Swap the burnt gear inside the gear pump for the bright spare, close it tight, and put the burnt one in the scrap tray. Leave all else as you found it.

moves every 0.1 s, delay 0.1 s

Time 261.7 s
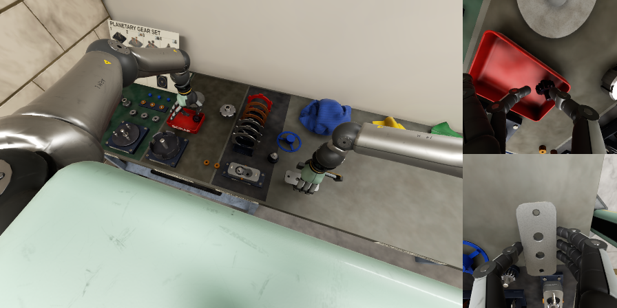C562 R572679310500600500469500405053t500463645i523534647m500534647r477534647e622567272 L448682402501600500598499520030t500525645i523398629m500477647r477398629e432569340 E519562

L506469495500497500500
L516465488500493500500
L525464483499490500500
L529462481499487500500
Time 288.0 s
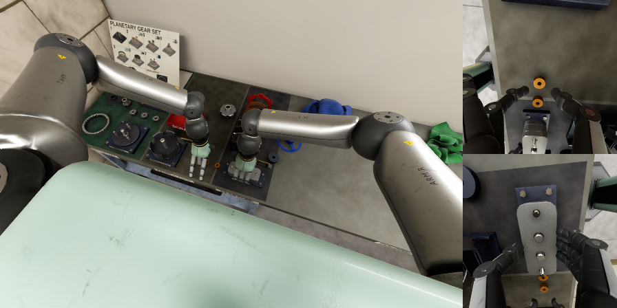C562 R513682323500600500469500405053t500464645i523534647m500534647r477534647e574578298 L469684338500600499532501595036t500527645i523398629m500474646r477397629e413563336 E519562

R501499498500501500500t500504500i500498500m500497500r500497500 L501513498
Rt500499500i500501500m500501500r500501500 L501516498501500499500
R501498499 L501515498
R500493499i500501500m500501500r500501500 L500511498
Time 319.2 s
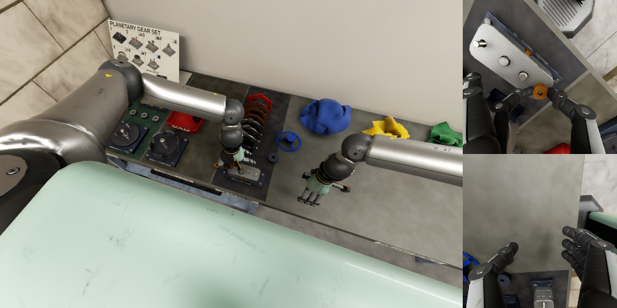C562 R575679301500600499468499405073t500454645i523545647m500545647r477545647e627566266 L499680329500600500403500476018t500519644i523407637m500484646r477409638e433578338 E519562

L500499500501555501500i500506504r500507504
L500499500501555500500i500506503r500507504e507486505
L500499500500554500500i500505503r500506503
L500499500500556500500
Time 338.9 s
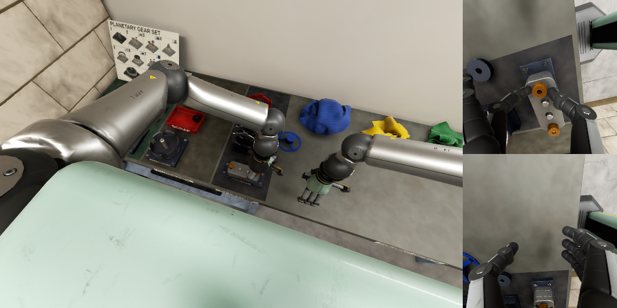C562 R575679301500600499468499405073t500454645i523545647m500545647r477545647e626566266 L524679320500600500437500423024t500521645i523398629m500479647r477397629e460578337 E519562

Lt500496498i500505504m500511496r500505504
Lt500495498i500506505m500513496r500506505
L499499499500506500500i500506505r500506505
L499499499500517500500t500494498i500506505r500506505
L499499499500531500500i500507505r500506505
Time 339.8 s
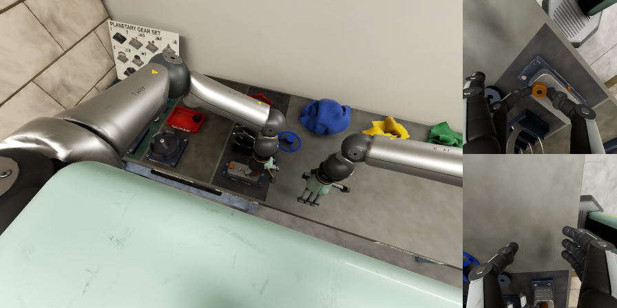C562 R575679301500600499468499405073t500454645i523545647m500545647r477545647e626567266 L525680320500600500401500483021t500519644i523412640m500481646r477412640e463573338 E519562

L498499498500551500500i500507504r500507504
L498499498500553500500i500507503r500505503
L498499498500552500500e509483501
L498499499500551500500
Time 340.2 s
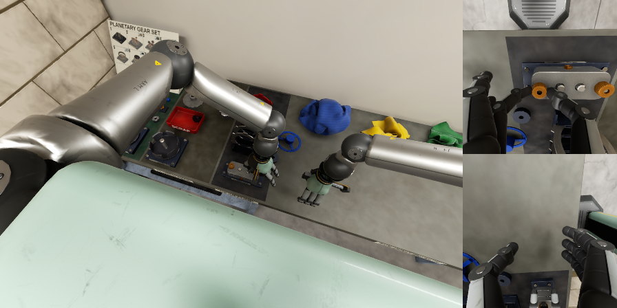C562 R575679301500600499468499405073t500454645i523545647m500545647r477545647e626566266 L525679320500600500413500549021t500520644i523419644m500481646r477417643e465567339 E519562

L498499499501551500500
L497499499501551500500
L497499499500553500500e507491499
L498499499500552500500e505495499
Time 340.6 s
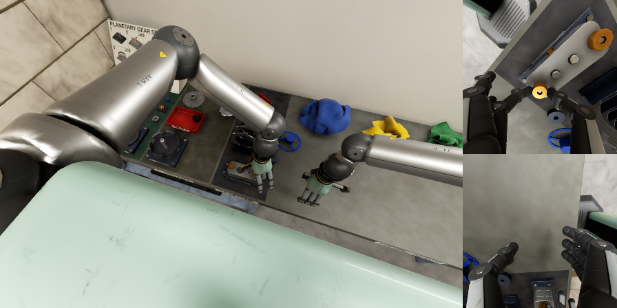C562 R575679301500600499468499405073t500454645i523545647m500545647r477545647e626566266 L525679320500600500480500598021t500520644i523422645m500482646r477417643e470560339 E519562

L498499499501552500500e501498500
L498499499501552500500e504498499
L498499499500552500500e500500500
L498499500500553500500e500500500
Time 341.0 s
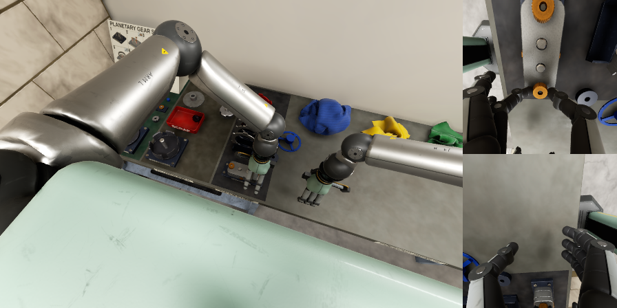C562 R575679301500600499468499405073t500454645i523545647m500545647r477545647e626566266 L525679320500600500554500584021t500521644i523422644m500482646r477417643e471559338 E519562

L498499500501552500500e500500500
L498499500501552500500t500493498i500501501m500509498r500501500e499502500
L498499499501552500500e500500500
L498499499500551500500e500501500
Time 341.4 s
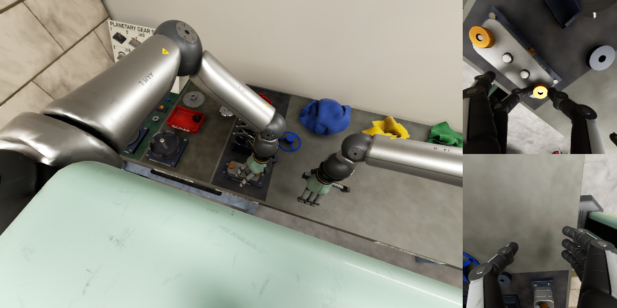C562 R575679301500600499468499405073t500454645i523545647m500545647r477545647e626566266 L525680320500600500595500531021t500521644i523422645m500482646r477418644e471559339 E519562

L499499499500552500500r500503501e500500500
L499499499500551500500e500499500
L499499499501552500500e499502500
L499499499501553500500
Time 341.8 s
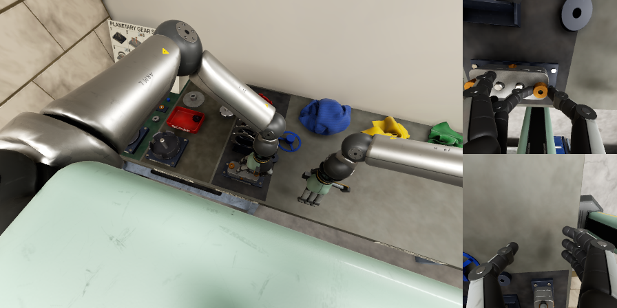C562 R575679301500600499468499405073t500454645i523545647m500545647r477545647e626566266 L525679320500600500586500449021t500521644i523423645m500482647r477421644e471559338 E519562

L498499499500552500500e500499500
L498499499500546500500e497501501
L498500499500537499500
L498499499500525500500
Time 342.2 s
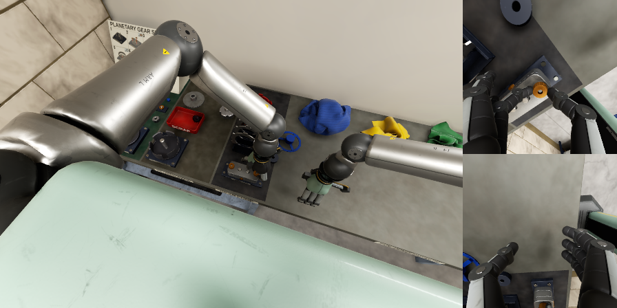C562 R575679301500600499468499405073t500454645i523545647m500545647r477545647e626566266 L524679320500600500537500407021t500521644i523423645m500482647r477421645e471559338 E519562

L498499499500512500500
hold
hold
L499499499500498500500t500495498m500507497
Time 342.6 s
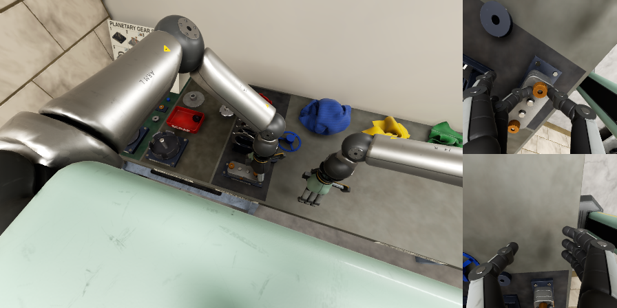C562 R575679301500600499468499405073t500454645i523545647m500545647r477545647e626566266 L524679320500600500515500401021t500520644i523423645m500482647r477421645e472557338 E519562

L499499499500497500500t500498499m500503499
L498498499500492500500t500501500m500499500
L498497499500484500500
L499497499500471500500t500501500
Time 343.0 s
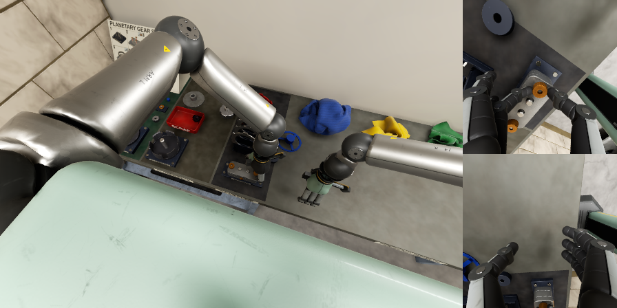C562 R575679301500600499468499405073t500454645i523545647m500545647r477545647e626566266 L524679320500600500524500403024t500521644i523423645m500480647r477421645e471558338 E519562

L499496499500460499500t500501500m500499500
L499496500500451499500t500503500m500497500
L499497500499444500500t500504500
L499498500499442500500t500503500i500490495m500496500r500490495
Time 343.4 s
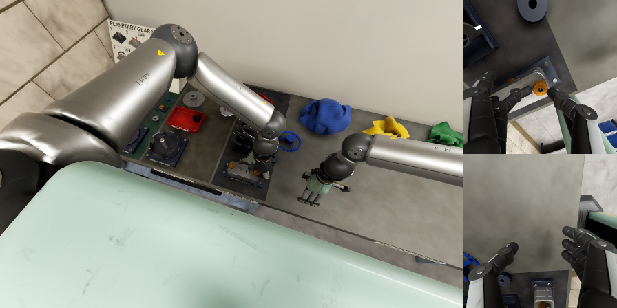C562 R575679301500600499468499405073t500454645i523545647m500545647r477545647e626566266 L524678320500600500569500428026t500522645i523423645m500479647r477421645e468562339 E519562

L499499500500443500500i500486492r500486492
L499499499500443500500i500486492m500499499r500486492
L499499499500443500500i500487491r500487491e493514498
L499499499500443500500i500489492r500489492
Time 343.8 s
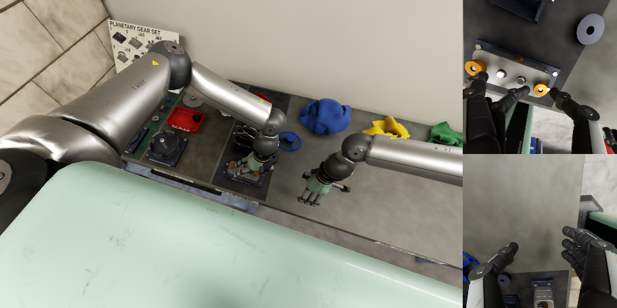C562 R575679301500600499468499405073t500454645i523545647m500545647r477545647e626566266 L524677320500600500599500516032t500525645i523409638m500476647r477408637e463571339 E519562

L499500499500442500500i500490493
L499500500500442500500r500495496
L499499500500442500500e498505499
L499499499500443500500i500499499e500501500
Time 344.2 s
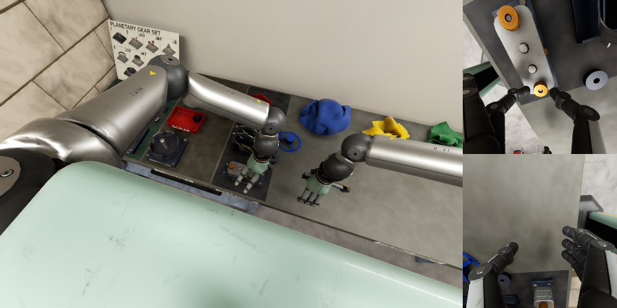C562 R575679301500600499468499405073t500454645i523545647m500545647r477545647e626566266 L525678320500600500561500579032t500525645i523398630m500476646r477398630e460577338 E519562

L499499499500442499500e500497501
L498500499500443500500
L499499499499443500500e501499500
L499500498499443500500e500500500
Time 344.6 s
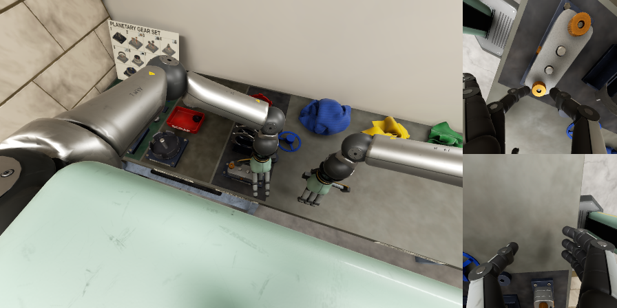C562 R575679301500600499468499405073t500454645i523545647m500545647r477545647e626566266 L524678320500600500479500598032t500525645i523399631m500476646r477398630e460577338 E519562

L500498500500443500500e501497501
L498500499500442500500e499501500
L499499499500442499500e500499500
L498500499500443500500e499503499
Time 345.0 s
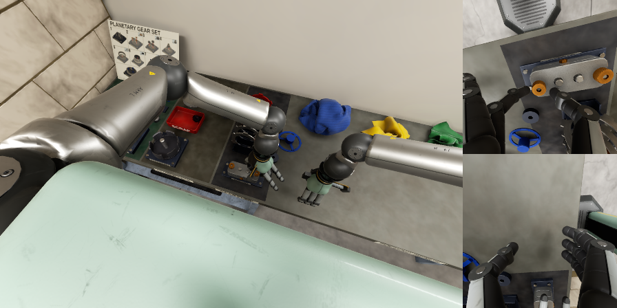C562 R575679301500600499468499405073t500454645i523545647m500545647r477545647e626566266 L525678320500600500413500549032t500525645i523399631m500476646r477398629e460576338 E519562

L499501499500442500500e501500500
L499503498499442500500e500503499
L500502500500444499500
L499502500500453500500
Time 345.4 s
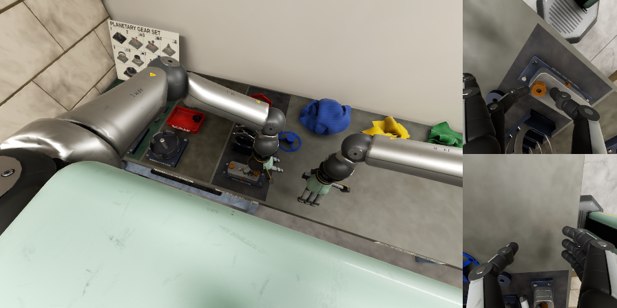C562 R575679301500600499468499405073t500454645i523545647m500545647r477545647e626566266 L524679320500600500410500456032t500525645i523399631m500476646r477398629e460579337 E519562

L498502499500465500500
L499500499500481500500
L499500499
L499499500500499499500
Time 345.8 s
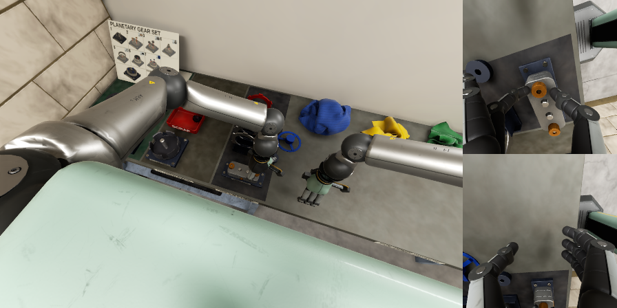C562 R575679301500600499468499405073t500454645i523545647m500545647r477545647e626566266 L524680320499600500436499423032t500525645i523399631m500476646r477398629e459582336 E519562

hold
hold
L499499499t500499500m500501500
Lt500496500m500504500
